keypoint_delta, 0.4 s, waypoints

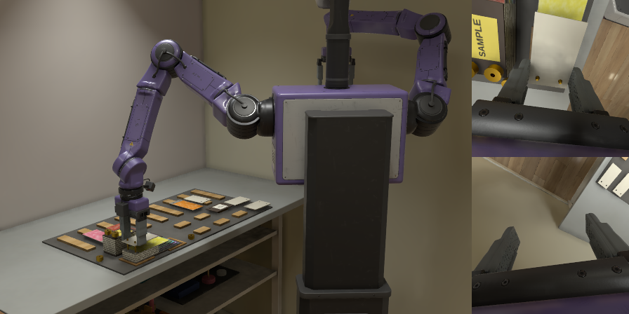R 338 216 1935, 0 100 0, -100 0 -1, 94. L -299 604 1512, 0 100 0, 78 0 -63, 55. Base. Camera 678, 0 24 97, 100 1 0

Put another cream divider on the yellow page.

R499500500 L500509500495501505507501495 B500500500
